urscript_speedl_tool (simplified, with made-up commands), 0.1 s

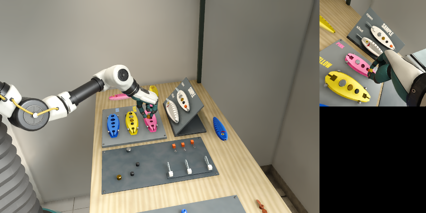R -68 588 876, -1 100 0, 97 1 26, 4, tips 15 32 124, 16 57 125, 7 44 65, -10 41 58, -22 41 53. Base. Camera 646, -2 53 85, 100 4 0

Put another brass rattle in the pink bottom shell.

speedl(in_tool([0.058, 0.020, 0.027, -0.04, -0.02, 0.15]), a=5)
rq_move(255)
set_thumb([0.000, 0.000, 0.000])
set_index([0.000, 0.000, 0.000])
set_middle([0.000, 0.000, 0.000])
set_ring([0.000, 0.000, 0.000])
set_little([0.000, 0.000, 0.000])
set_base([0.000, 0.000, 0.00])
